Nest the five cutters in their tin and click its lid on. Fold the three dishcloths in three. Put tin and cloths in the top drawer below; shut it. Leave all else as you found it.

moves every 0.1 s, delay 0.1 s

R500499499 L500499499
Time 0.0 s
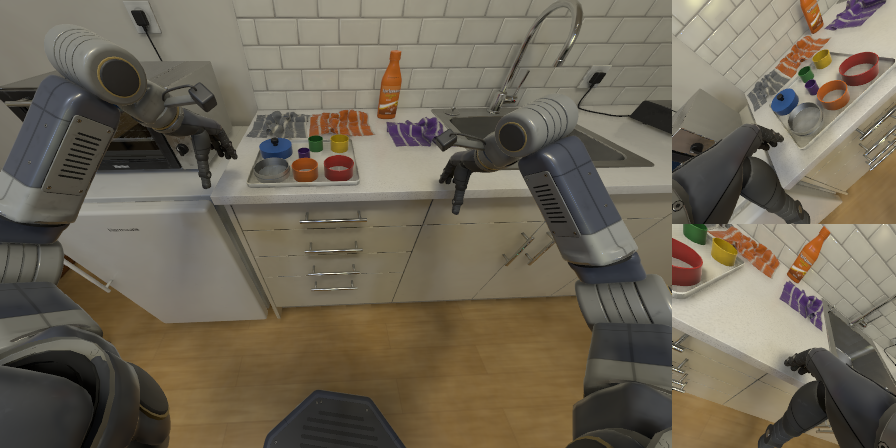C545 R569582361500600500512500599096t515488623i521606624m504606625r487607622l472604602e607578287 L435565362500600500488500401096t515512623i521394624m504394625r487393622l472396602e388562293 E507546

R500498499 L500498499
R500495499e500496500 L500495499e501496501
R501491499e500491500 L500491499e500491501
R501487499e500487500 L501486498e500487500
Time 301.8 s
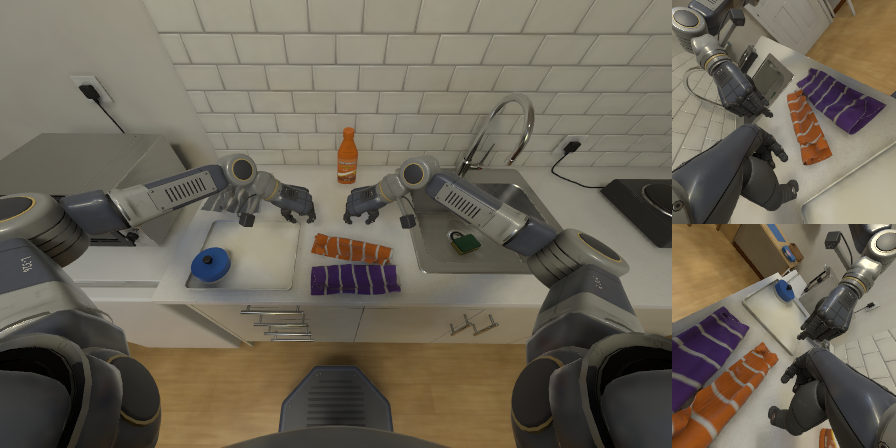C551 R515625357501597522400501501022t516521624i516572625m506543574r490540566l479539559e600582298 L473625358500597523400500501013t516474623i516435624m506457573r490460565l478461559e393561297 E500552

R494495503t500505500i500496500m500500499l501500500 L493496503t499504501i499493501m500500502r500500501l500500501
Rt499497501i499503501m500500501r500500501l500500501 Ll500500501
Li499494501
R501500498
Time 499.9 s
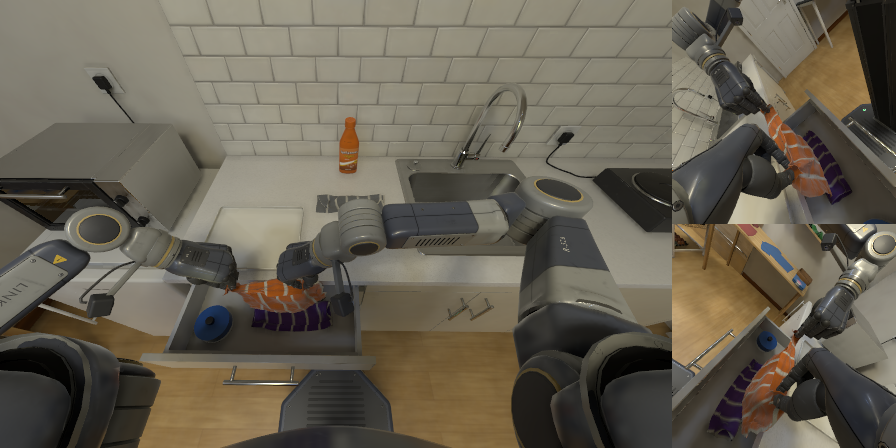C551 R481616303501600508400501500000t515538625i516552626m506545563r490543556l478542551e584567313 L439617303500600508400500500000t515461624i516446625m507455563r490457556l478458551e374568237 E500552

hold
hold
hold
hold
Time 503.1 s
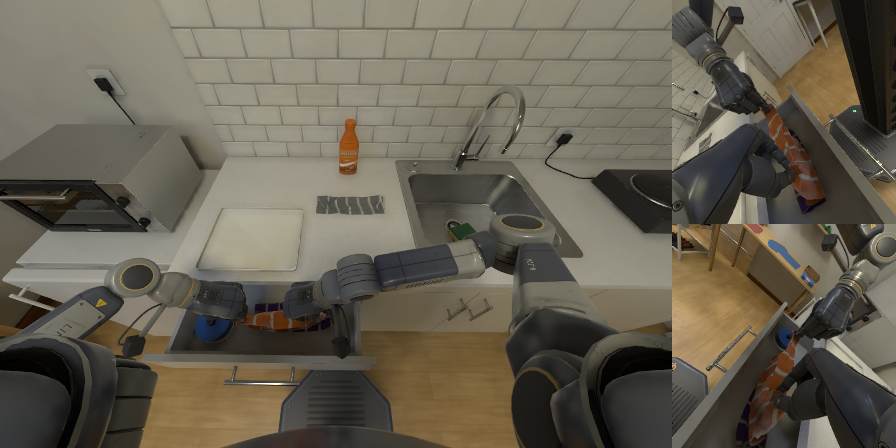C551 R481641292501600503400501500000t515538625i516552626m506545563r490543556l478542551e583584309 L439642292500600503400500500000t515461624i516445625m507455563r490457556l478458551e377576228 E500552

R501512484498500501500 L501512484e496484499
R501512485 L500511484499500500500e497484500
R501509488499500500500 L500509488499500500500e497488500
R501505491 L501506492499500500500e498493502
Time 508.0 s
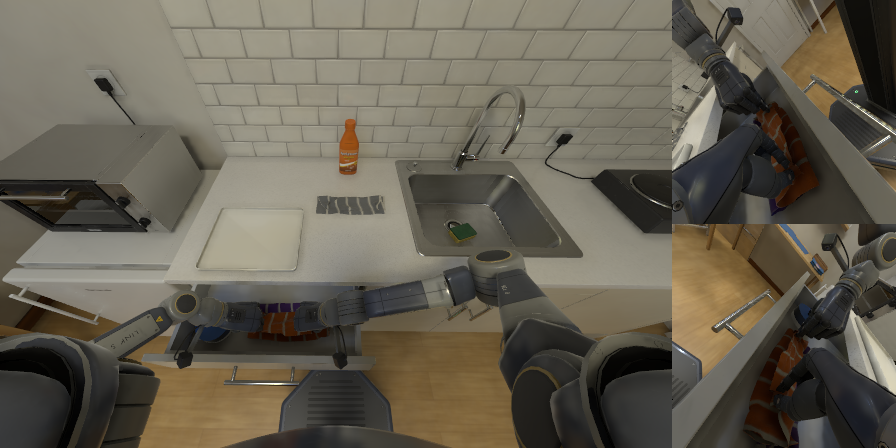C551 R481677296501599511400501500000t515538625i516552626m506545563r490543556l478542551e580600301 L439678296500599511400500501000t515461624i516445625m507455563r490457556l478458551e380588237 E500552

R501500498499500500500
hold
hold
R502501499500500501500 L501501499
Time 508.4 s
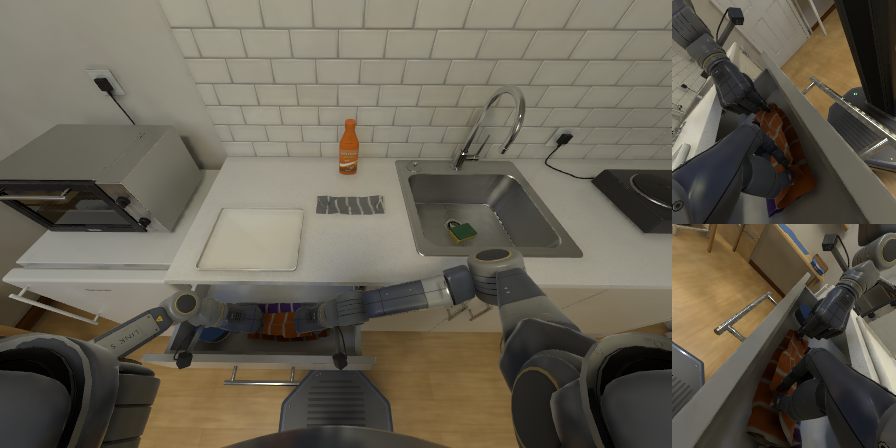C551 R481678295501600510400501500000t515538625i516552626m506545563r490543556l478542551e580600301 L439678295500600510400500501000t515461624i516445625m507455563r490457556l478458551e380588238 E500552

R503503498 L503503498500500499500
R505506498499500502500 L505505497499500498500
R506508497499500502500 L505507497499500498500e505509499
R506509497499500502500 L505508498499500498500e505510500
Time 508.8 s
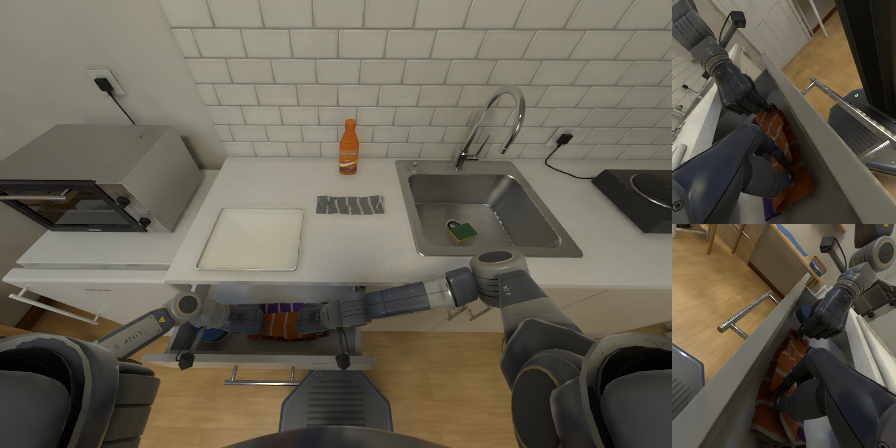C551 R482680295499600509400499500000t515538625i516552626m506545563r490543556l478542551e581600300 L441680295502600509400502501000t515461624i516445625m507455563r490457556l478458551e380589237 E500552

R505510498499500502500 L505508498499500499500e504508502
R505510499499500501500 L504509498499500499500
R504509499 L503509499499500500500
R503508499499500500500 L503507499499500500500
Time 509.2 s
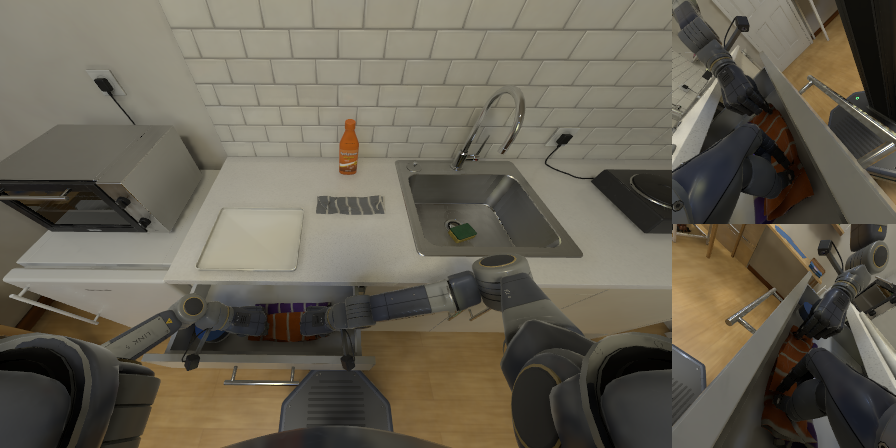C551 R484684294497600507400497500000t515538625i516552626m506545563r490543556l478542551e582601299 L442685294504600507400504500000t515461624i516445625m507455563r490457556l478458551e382593238 E500552

R502505499 L502504499499500500500
hold
R501500499 L500500500t501492498
R501500499
hold
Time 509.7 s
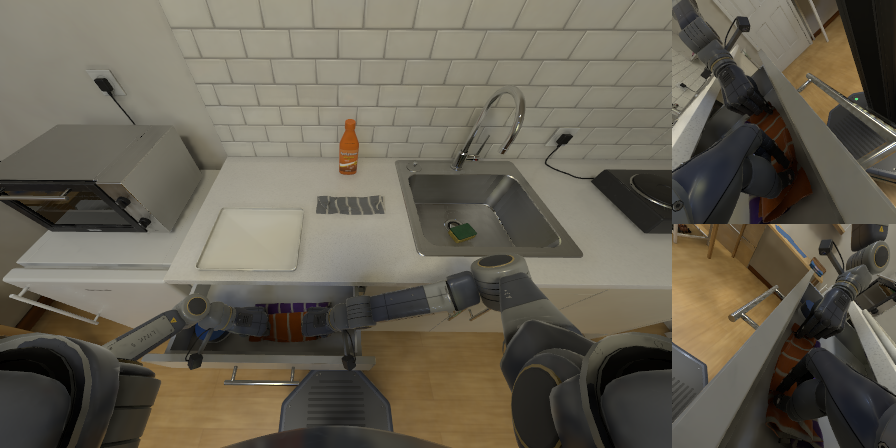C551 R485686294497600506400497500000t515538625i516552626m506545563r490543556l478542551e582601299 L443686294504600506400504500000t515461624i516445625m507455563r490457556l478458551e383594239 E500552

hold
R502500499t503519493i504480492m500500501r500500501l500500501 L500500499t500494498i501506498m500500501r500500501
R503501499t501505497i501496497m500499505r500499504l501499503 L498501499t500504500i500497500m500499504r500501502l501502502
R504501499t501489500i499513500m500498508r500498508l501498507 L497501499t500514500i499486500m500501508r500501505l501502506
R504500500t500484500i498523501m500500506r500499505l500498505 L497500499t500517500i499483500m499501509r500502505l501502508
R504500500t500482500i498521499m500500503 L498500499t500517500i499486500
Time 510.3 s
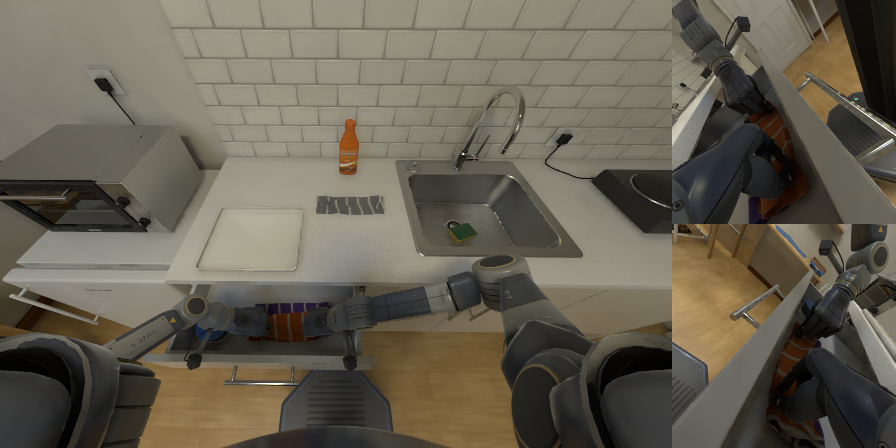C551 R485687294497600506400497500000t515537624i516554625m507544568r490541560l479540554e582601298 L442687294504600506400504500001t515464624i516441625m507455567r490458558l479460553e383594239 E500552

R504500499t500487500i499514499m500500502r500500502l500500502 L498500500t500514500i499494500m500501504r500500502
R504500499i500502499m500500502 L497500500t500511500m500500502r500500502
R504500499i500498500m500500503r500500502 L497501499r500500502
R504501499t500501500i501500500r500499502l501500501 L497501499r500500502
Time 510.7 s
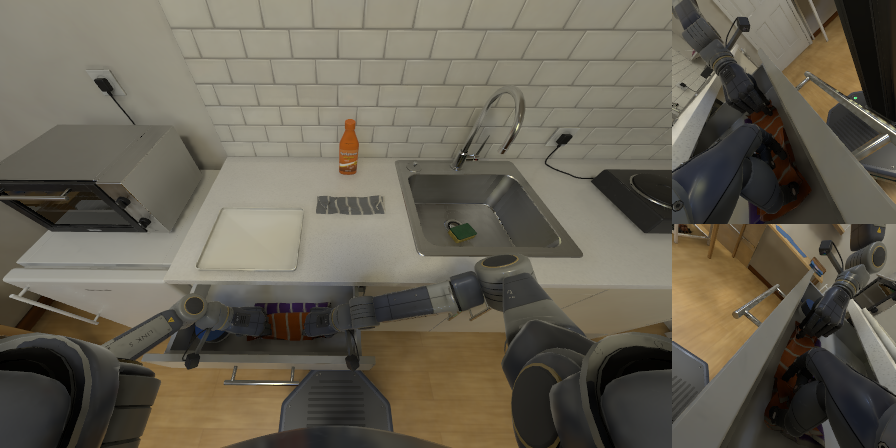C551 R487687294497600506400497501024t515521624i515575625m507544572r490541564l478539558e583601298 L441687294504600506400504500023t515480623i515428625m506457574r490459563l479461559e383594239 E500552

R504501499t501510499i501495499r500499501l501500500 L497500499t500497501i501504500r500501502
R504500499t501516497i501488498m500500497r500500498l501500498 L497501499t501488499i502510498m500500498r500501500l500500498
R503500499t502520495i502482496r500500497 L497501499t501481497i502517496m500500497r500500497
R503500499t501513497i501488498m500500497r500500497l501500497 L498500499t501483496i501514496m500500497l501500497
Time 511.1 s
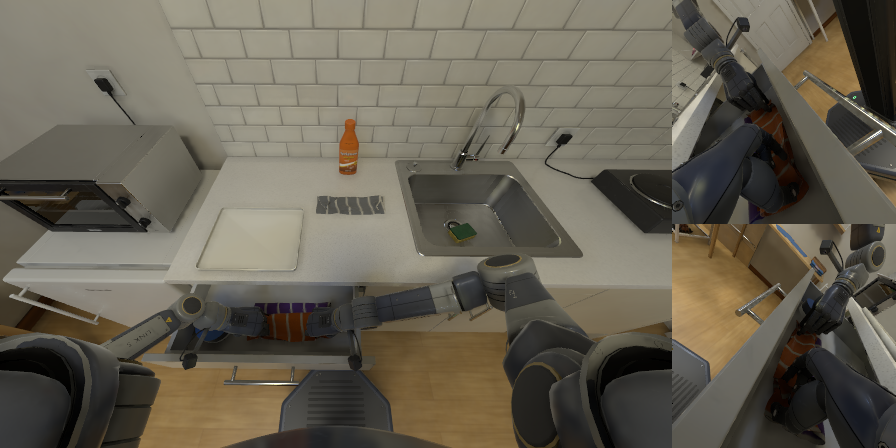C551 R488687294497600506400497500012t515529623i516569624m507544573r490540565l479539558e584600298 L439687294504600506400504500019t515477624i516432625m506456574r490460565l479461559e383594238 E500552

R503500499t500504500i500497500m500500497r500500497 L498500499t500493499i500505499m500500497r500500497
R502499499t499497502i499503501m500500497r500500497l500500498 Lt500501501i500498501m500500497r500500497l501499498
Rt499496502i499504501m500500497r500500497l500500498 Lt500505502i499495502m500500497l501500498
Rt499496502i499504501m500500497l500500498 Lt500505502i499496502m500500497r500499497l500500498
